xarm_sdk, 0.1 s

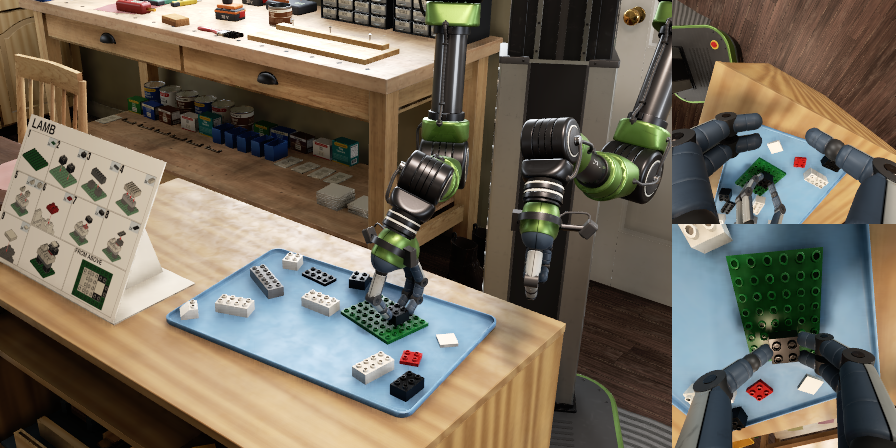R 517 -272 44, -3 4 -100, -75 66 5, 25, tips 0 -20 144, 12 22 146, -12 22 146. L 573 -50 134, 0 0 -100, 99 -12 0, 42, tips 0 30 130, 12 -29 131, -12 -29 131. Base. Camera 1806 -136 827, -89 -17 -43, -18 98 -1
right.set_servo_cartesian([516.9, -271.6, 43.6, 177.2, 0.4, -131.2])
right.set_gripper_position(171)
right.move_thumb(0.0, -20.5, 144.0)
right.move_index(11.5, 22.0, 146.1)
right.move_middle(-11.5, 22.0, 146.1)
left.set_servo_cartesian([572.9, -49.5, 134.1, 179.9, -0.1, 82.9])
left.set_gripper_position(282)
left.move_thumb(0.0, 29.9, 129.6)
left.move_index(11.5, -29.0, 130.6)
left.move_middle(-11.5, -29.0, 130.6)
base.move(0.0, 0.0, 0.0)

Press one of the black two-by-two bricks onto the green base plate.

right.set_servo_cartesian([516.9, -271.9, 38.1, 177.3, 0.7, -131.1])
right.set_gripper_position(71)
right.move_thumb(0.0, 3.6, 133.3)
right.move_index(11.5, 1.7, 138.5)
right.move_middle(-11.5, 1.8, 138.5)
left.set_servo_cartesian([572.8, -49.5, 134.1, 179.9, -0.1, 82.9])
left.move_thumb(0.0, 30.1, 129.6)
left.move_index(11.5, -28.6, 130.5)
left.move_middle(-11.5, -28.6, 130.5)
base.move(-0.1, 0.0, 0.0)
